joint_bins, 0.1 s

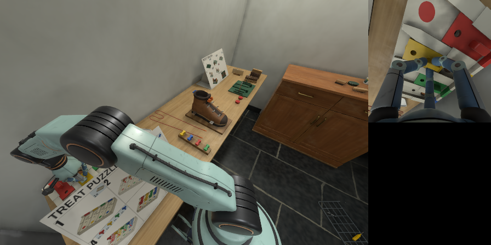R joints -26 43 68 -6 60 22, 538 273 67, 0 -1 -100, 99 11 0, 12, tips 0 -14 144, 12 7 145, -12 7 145. Torso joints 217. Base. Camera 25 147 667, 43 -55 -72, -79 -62 0

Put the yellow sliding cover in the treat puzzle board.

129 137 109 129 138 126 0 128 128 128 128 128 128 128 128 128 128 128 128 128
